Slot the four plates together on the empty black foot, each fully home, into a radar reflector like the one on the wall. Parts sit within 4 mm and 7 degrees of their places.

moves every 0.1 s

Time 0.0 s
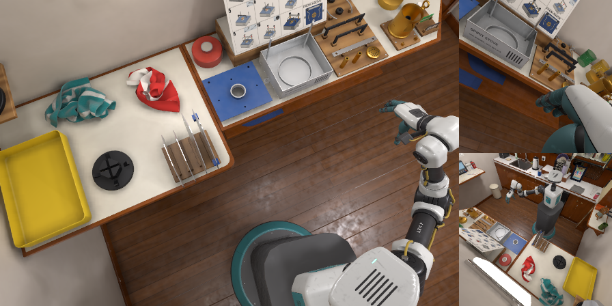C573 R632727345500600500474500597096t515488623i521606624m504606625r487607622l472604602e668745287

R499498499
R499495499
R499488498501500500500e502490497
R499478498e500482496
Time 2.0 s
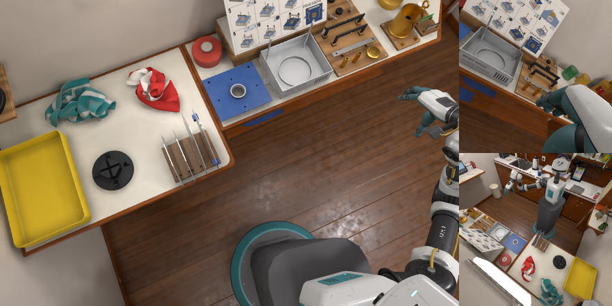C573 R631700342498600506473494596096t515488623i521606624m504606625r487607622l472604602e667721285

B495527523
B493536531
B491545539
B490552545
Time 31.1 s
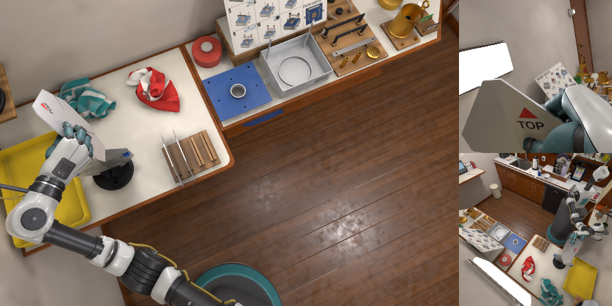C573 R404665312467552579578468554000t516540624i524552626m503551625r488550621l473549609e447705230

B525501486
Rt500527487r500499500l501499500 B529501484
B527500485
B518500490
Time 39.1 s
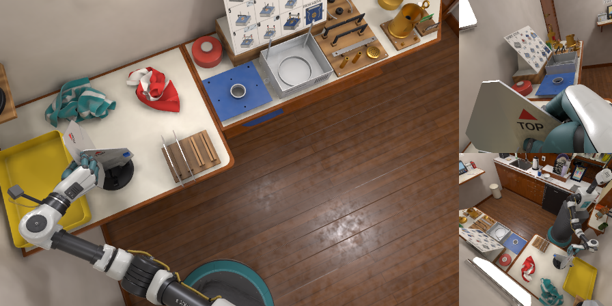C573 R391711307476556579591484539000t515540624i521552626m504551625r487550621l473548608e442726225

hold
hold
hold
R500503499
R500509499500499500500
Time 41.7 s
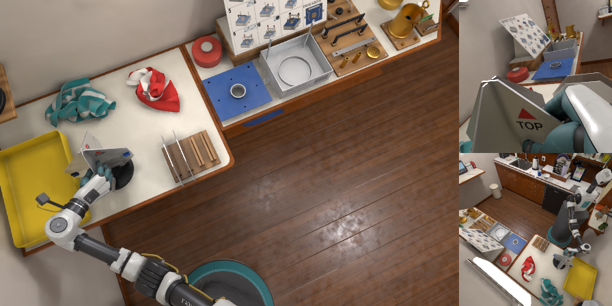C573 R391737307475555580590483540002t516537624i522555626m504554625r488552621l473550608e448736222

R501497498t499490500i500512500m500510500r500507500l498513501
R504493492499500500500t500494500i499507499r500508500l500510501
R506487485497500499500r500508500l500510501
R509483478l500507500
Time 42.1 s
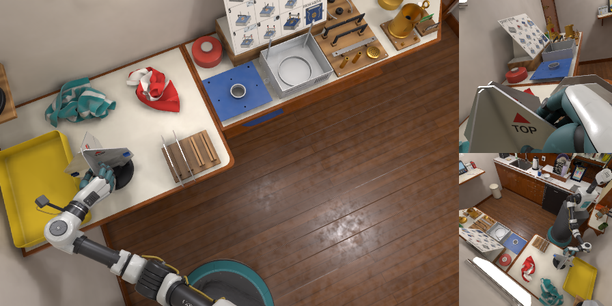C573 R393735304475556579590484540018t515530624i521563625m504562625r488562621l473562609e448738221

R511480474m500501500l500505500
R512479472
R513479473
R519485478500501502500
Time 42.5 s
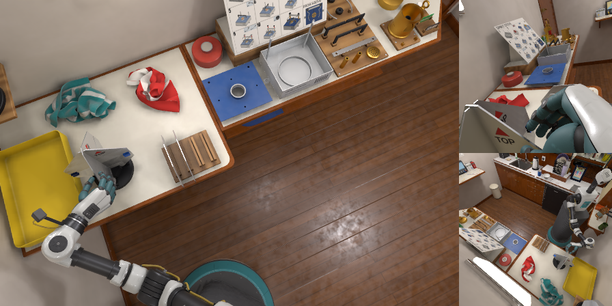C573 R398727294475556579590484540018t515530624i521564625m504563625r487563621l473566609e449741215

R529491484499501505500
R542498490499501507500
R553502494499501508500
R559506497500501507500
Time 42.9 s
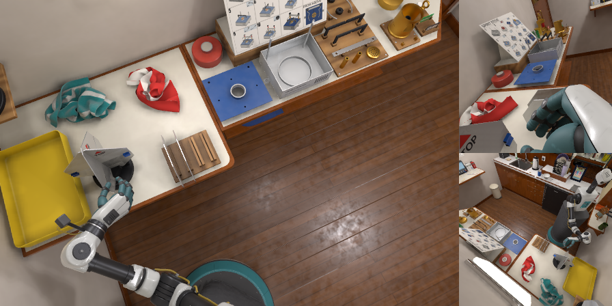C573 R411727291471556578591492540018t515530624i521564625m504563625r487563621l473566609e457750211

R561508499501500507500
R559511502502500505500
R559513505503500504500
R556515508504500502500
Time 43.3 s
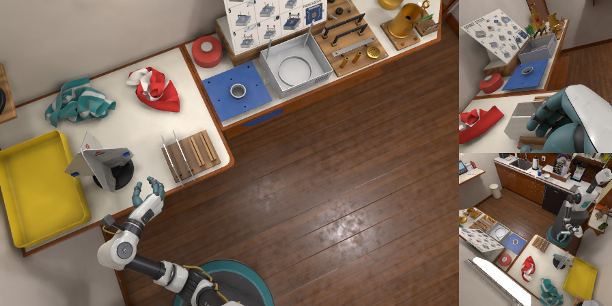C573 R437732293466551579591499540018t515530624i521564625m504563625r487563621l473566609e476762213

R556518511504500501500
R554521513504499501500
R552522514
R548523514502500500500
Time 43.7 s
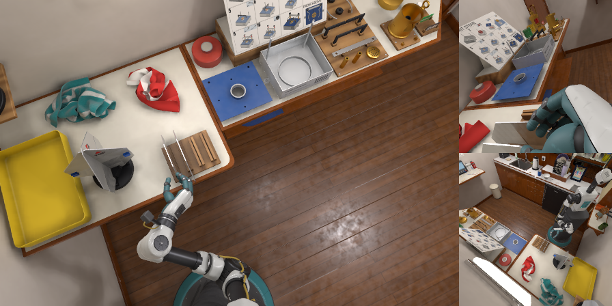C573 R458741299464547581591498542018t515530624i521564625m504563625r487563621l473566609e506767222

R543521514
R531517511500500500500
R521512508499500500500
R509506503
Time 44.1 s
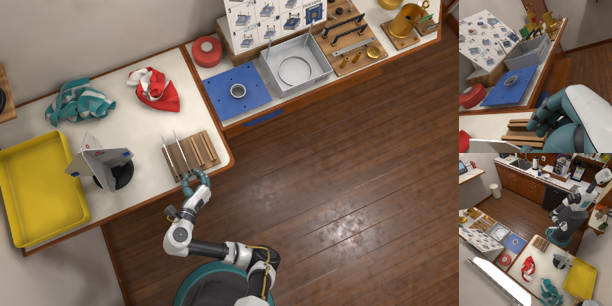C573 R469748304464547581591498542018t515530624i521564625m504563625r487563621l473566609e530761232

hold
R499499499
hold
hold
hold
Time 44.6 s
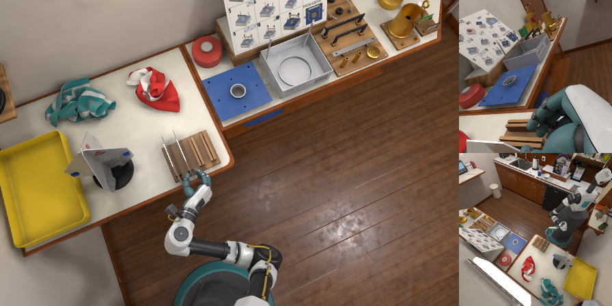C573 R470748304464547581591498542018t515530624i521564625m504563625r487563621l473566609e531760233

hold
R499499500
R498500500
hold
R499499499
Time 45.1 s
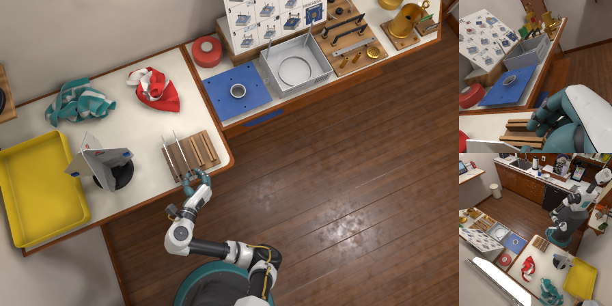C573 R469749305464547581591498542018t515530624i521564625m504563625r487563621l473566609e531760233

hold
hold
R497500503
R495503507500501500500
R493505512
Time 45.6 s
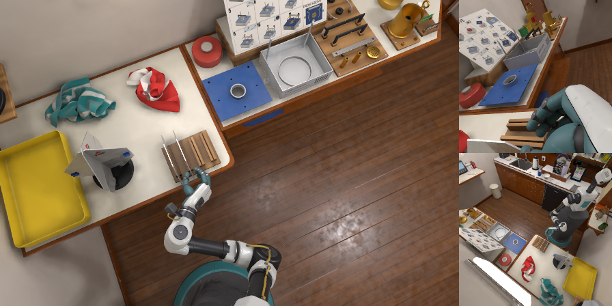C573 R469749305464547581591498542018t515530624i521564625m504563625r487563621l473566609e530760234

R492507514
R491508516
R490510517
R490511519
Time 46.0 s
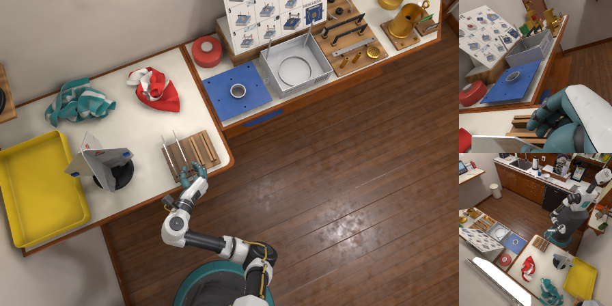C573 R465753312465547581591498541018t515530624i521564625m504563625r487563621l473566609e527760235

R490511519
R491509518
R493507514t500505500i500496500m500496500r500496500l500495500
R495505510
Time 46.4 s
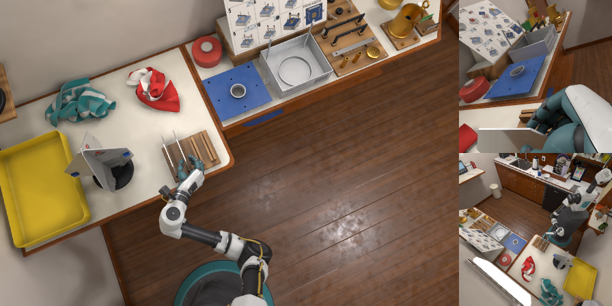C573 R462757319465547581591498541018t515530624i521563625m504563625r487563621l473566609e523760237

R496503507i500496500m500496500r500496500l500495500
R498501503t499504500i500495500m500496500r500496500l500495500
Rm500496500r500496500l500495500
Rt500504500i500495500m500495500r500496500l500495500
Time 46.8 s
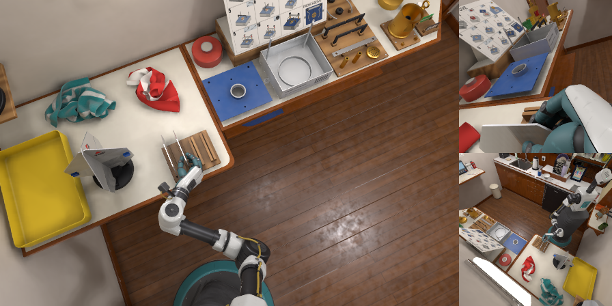C573 R461759322465547581591498541005t515537624i521557625m504557625r487557621l473558609e521760237

Rt500504500i500495500m500495500r500496500l500495500
Rt500504500i500495500m500495500r500496500
Rt500501500i500499500m500500499r500494500l500496500
Rt501512495i500494497m500498498
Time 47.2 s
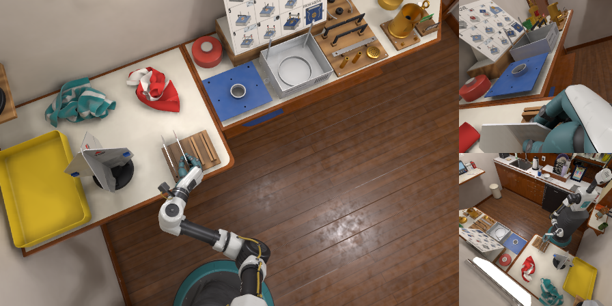C573 R461759321465547581591498541000t515538625i521553626m504553625r487552622l473552609e521760237

R500495499t503524489i499489494m501495497r501497499
R499488499t504531485i499486493m501493497r501495498l501498499
R499480499t504528486
R499475499i498485493l501498499
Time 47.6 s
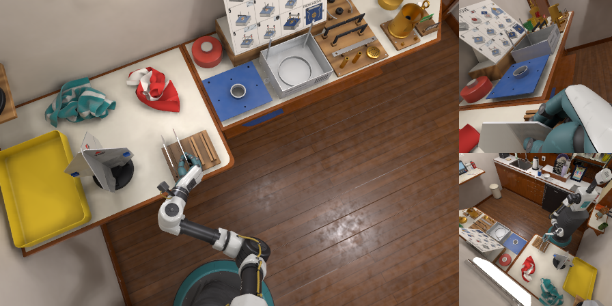C573 R461755322465547581591498541000t516541624i523552625m505552624r487552622l473551609e521759239

R499473500t503528486r501494497
R498471503499500501500m500493496
R496470508498498503500t503527487i501483493r501497499
R494465515496497505500
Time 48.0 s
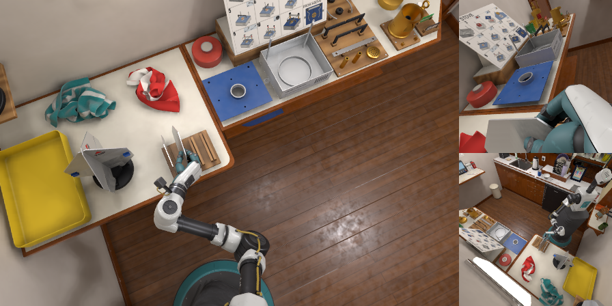C573 R460745323463548580591500542000t516541623i522554625m504551624r488548621l473550609e520755245

R488459520494494508500
R481455523491492510500
R474454523488489513500m500495498
R467457522485487515500
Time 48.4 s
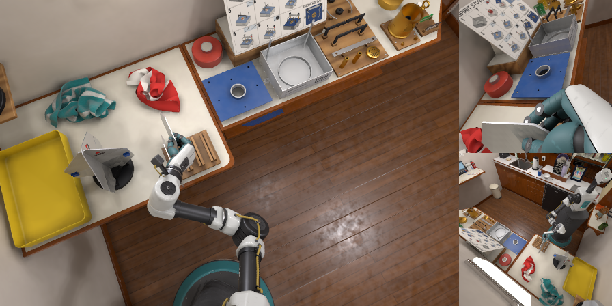C573 R454732330452550572587513548000t517539624i528551625m504551624r488550622l473550609e518743259

R461462519484485518500i492485493r500495497l501500500
R457468516483484519500
R455473514483484521500t501529485i493484491l499500500
R455476512484485521500
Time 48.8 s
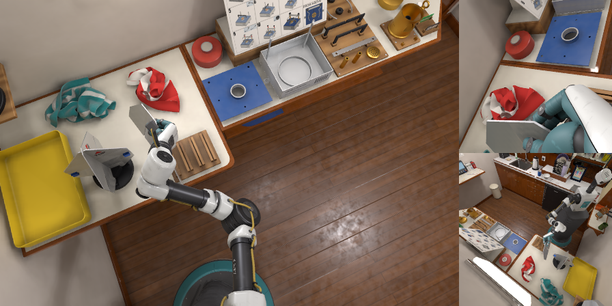C573 R436718338426549545567547558000t516540624i523553626m504551624r487549621l474550609e509732268

R457478510487487520500
R464480507490489517500
R473483505492492513500
R482486502495494509500
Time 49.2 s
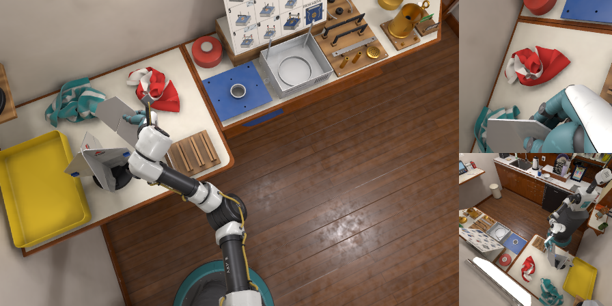C573 R421710340410536526544569557000t516541623i522554625m504551624r487549621l473550609e498726270

R490491500497496506500
R496495499
hold
hold
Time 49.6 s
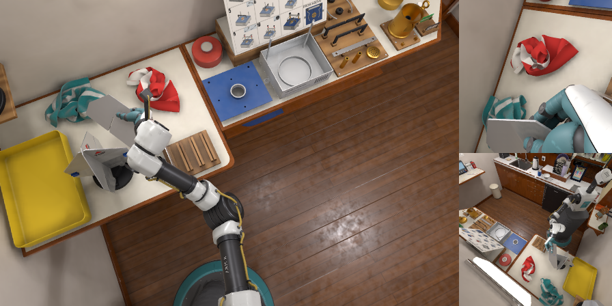C573 R418708341408532522539573556000t516541623i522554625m504552624r487549621l473550609e497725270

Rt502527487
hold
R501498498
hold
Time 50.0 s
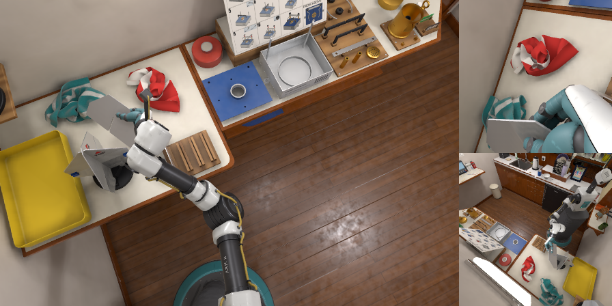C573 R418708341408532522539573556000t516541624i522554625m504551624r487549621l473550609e497725270

hold
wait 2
B500497501
B499492504
R501498499 B498486507
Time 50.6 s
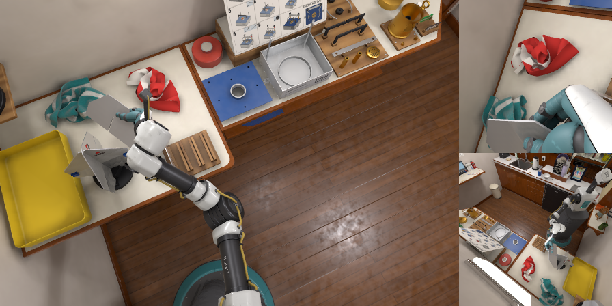C573 R418708341408532521539573557000t516541624i522554625m504551624r487549621l473550609e497725271

B497480510
B496475512
B496470514
B496465516
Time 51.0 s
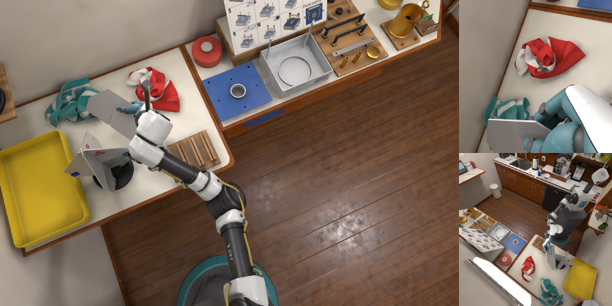C573 R417708347407532518537573558000t516541624i522554625m504551624r487549621l473550609e499725280

B495460519
B494457521
B494455522
B494452523
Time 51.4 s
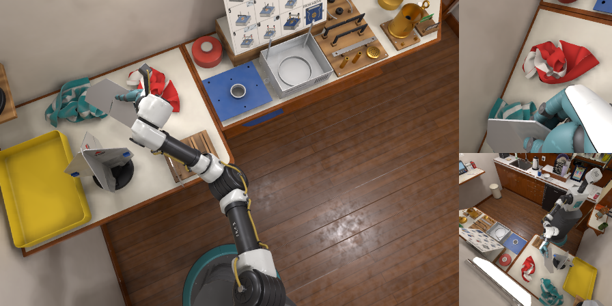C573 R415708357406532513533573560000t516541624i522554625m504551624r487549621l473550609e500725295

B494451524
B494449525
B494449525
B494450524
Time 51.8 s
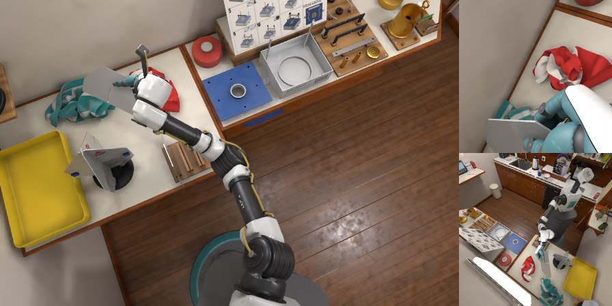C573 R412708369406532506529573562000t516541624i522554625m504551624r487549621l473550609e501725312

B494452523
B494454522
B494456521
Ri497481491m501494497 B494459520
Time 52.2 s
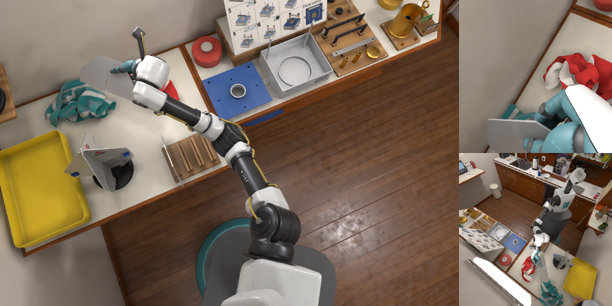C573 R408708379405532500525573564000t516541624i522554625m504551624r487549621l473550609e501725329

B495463518
B496467516
B497473513
B497478511
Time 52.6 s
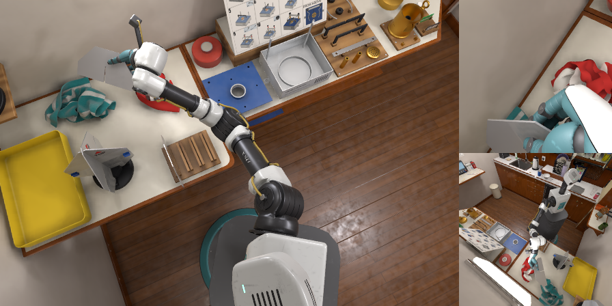C573 R405708387405532496522573565000t516541624i523553625m505551624r487549621l473550609e500725341

B497484508
B498489505
hold
Ri496480491r502496498
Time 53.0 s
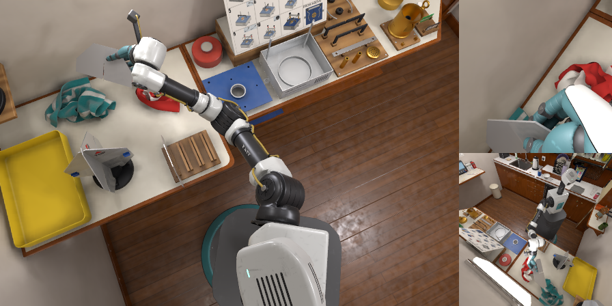C573 R404708390406532494521573565000t516541624i523553625m505551624r487549621l473550609e499725345

hold
hold
Rr500498499
hold
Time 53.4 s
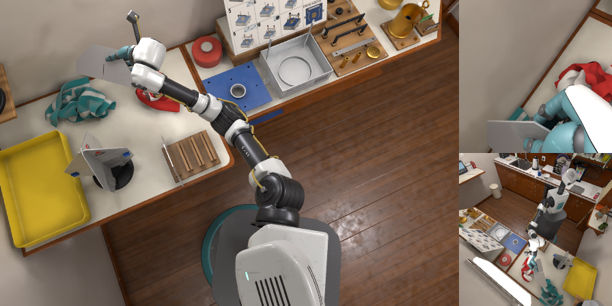C573 R404708389406532494521573565000t515540624i522553626m505551624r488549621l473550609e500725345

hold
hold
hold
R497503496498498500500
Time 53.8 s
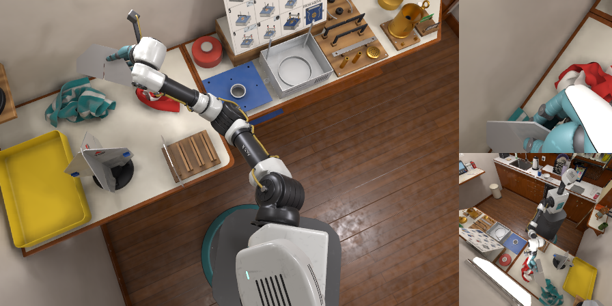C573 R404708389406532494521573565000t515540624i522553626m505551624r488550621l473550609e500725345

R493510493495495500500
R487520488491492501500
R483526484486489502500
R478535478481487504500
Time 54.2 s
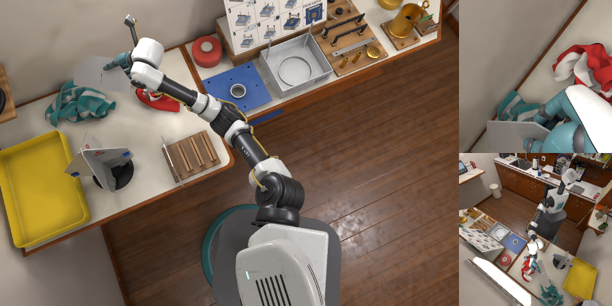C573 R398717384407529479513582556000t515540624i522553626m505551624r488550621l473550609e499726344

R475540474477485505500i497481490r501496498
R474545472476486506500
R474545472477487506500
R475545471480489506500
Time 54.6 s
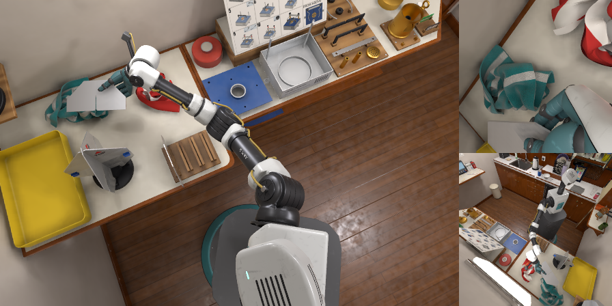C573 R388734373411512455499596529000t515540624i521553625m505551624r488549621l473550609e496728341

R477542470482491506500t504528486i499482491r500497499
R481535472486493504500
R486529475490495503500i500483492
R491519480494497502500i501484493
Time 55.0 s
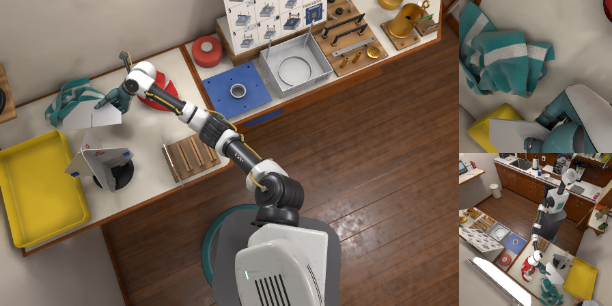C573 R381748363416499446492599511000t515541624i516553625m505551624r488548621l473550609e490730336

R496512485496498501500i503486494
R499504492
R501500496499500500500t503527487i502484493
Ri499482491
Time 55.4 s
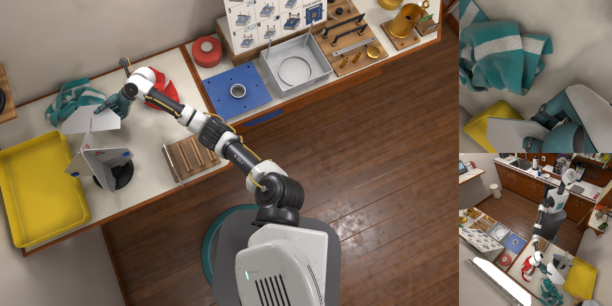C573 R380750360416497446491599508000t517541624i522553625m505551624r488549621l473550609e489732334

Rt501527487i498481491r501497499
hold
hold
hold
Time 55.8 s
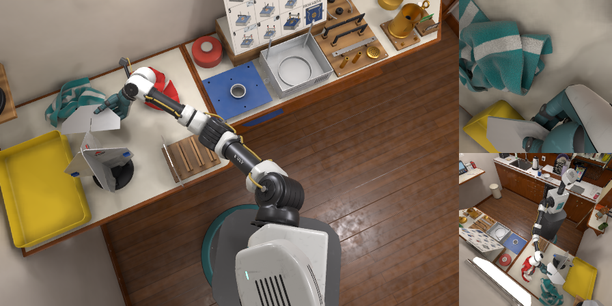C573 R380750360416497446491599508000t517541624i521553625m505551624r488548621l473550609e489732334

hold
R502497499
hold
hold
Rt499527487i499482492
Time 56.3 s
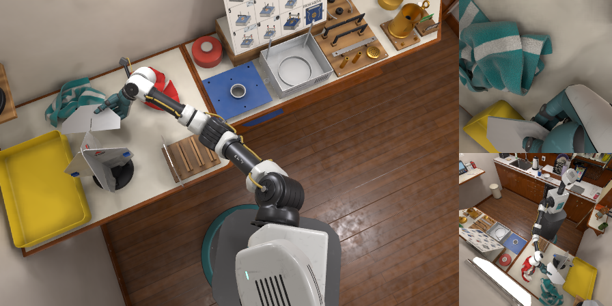C573 R380750360416497446491599508000t517541624i521553625m505551624r488548621l473550609e490732334

hold
R501498497500499501500
R502498496
R502498495501498503500
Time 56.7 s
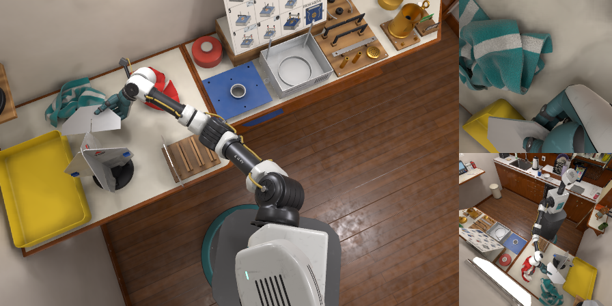C573 R380750359417497445490599508000t516541624i520553625m505551624r488548621l473550609e490732334

R501498496501496504500
R500498496501495505500
R500498495501495504500
R501499494501496503500
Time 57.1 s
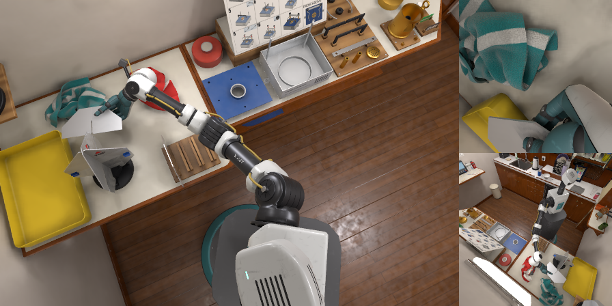C573 R380750358420493440484598509000t516541624i520553625m505551624r488548621l473550609e489731334

R501498495500497501500
R501498495500497500500
R501497494500497500500
R501497493500497500500
